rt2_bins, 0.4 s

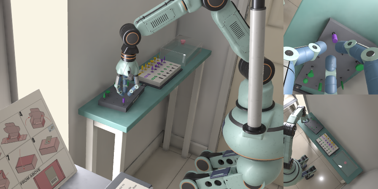R 403 327 83, 0 0 -100, 99 14 0, 16, tips 0 -16 147, 14 8 147, -14 8 147. Base. Camera -288 1576 872, 39 -78 -49, -87 -48 9

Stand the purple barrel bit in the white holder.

0 128 133 128 128 128 129 226 128 128 128 128 128 128 128 128 128 128 128 128
